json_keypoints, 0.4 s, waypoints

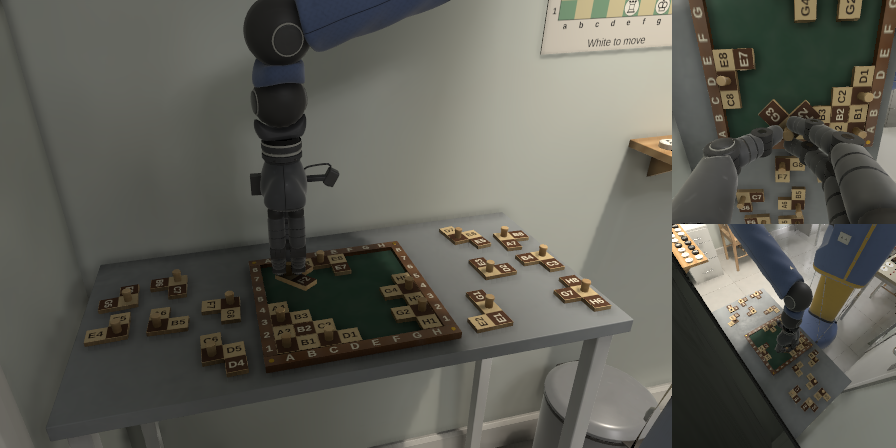R 754 -32 80, 2 1 -100, -90 44 -1, 2, tips 0 -12 176, 15 13 178, -15 11 178. Camera 96 300 514, 75 -49 -45, -56 -83 -2
{"arm": {"points": [751.6, -34.0, 199.6, 763.3, -37.3, 79.7, 744.0, -27.7, 79.5], "thumb": [0.0, -12.2, 176.3], "index": [15.2, 12.7, 177.9], "middle": [-15.2, 10.9, 177.5]}}

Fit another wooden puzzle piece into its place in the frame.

{"arm": {"points": [672.6, -113.9, 197.3, 678.6, -121.4, 77.3, 668.6, -104.1, 77.4], "thumb": [0.0, -10.0, 175.4], "index": [15.2, 10.5, 176.7], "middle": [-15.2, 9.4, 176.9]}}
